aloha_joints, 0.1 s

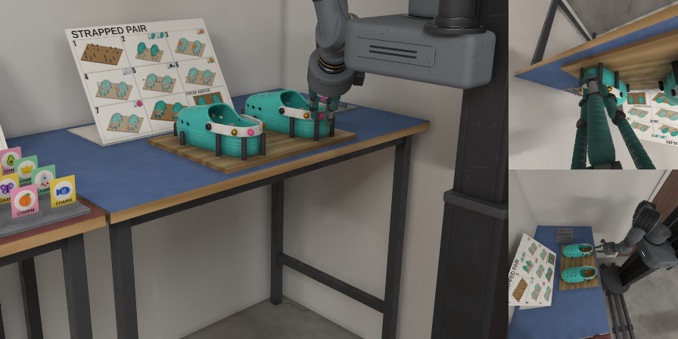R joints 65 -118 65 132 -118 51 -41, 419 -85 80, 51 -45 -74, -4 84 -54, 29. Torso joints 864. Base. Camera -588 1031 449, 71 -63 -32, -66 -75 0
[1.135, -2.063, 1.138, 2.312, -2.053, 0.897, -0.716, 0.22, 0.864, 0.000, 0.000, 0.000]

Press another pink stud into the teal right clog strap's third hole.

[1.115, -2.074, 1.050, 2.376, -2.002, 0.876, -0.722, 0.22, 0.865, 0.000, 0.000, 0.000]
